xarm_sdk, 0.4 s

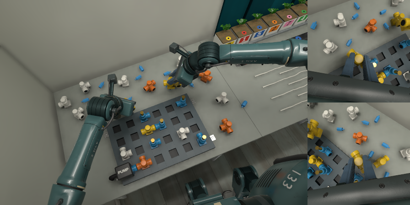R 543 174 149, 28 44 -85, 85 -52 1, 20. L 495 362 137, 45 -26 -85, -52 -85 -1, 20. Base. Camera 147 300 798, 44 -5 -90, -24 -97 -6
right.set_servo_cartesian([542.8, 173.7, 149.4, 179.6, -31.6, 58.8])
right.set_gripper_position(154)
left.set_servo_cartesian([495.5, 362.0, 137.4, -179.2, -31.5, -31.8])
left.set_gripper_position(155)
base.move(0.0, 0.0, 0.0)

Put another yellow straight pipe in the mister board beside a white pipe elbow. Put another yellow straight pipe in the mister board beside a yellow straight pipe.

right.set_servo_cartesian([485.3, 240.5, 126.2, 180.2, -31.7, 72.2])
right.set_gripper_position(132)
left.set_servo_cartesian([409.2, 416.2, 123.8, -179.6, -31.0, -48.8])
left.set_gripper_position(132)
base.move(-0.2, 0.2, 0.0)
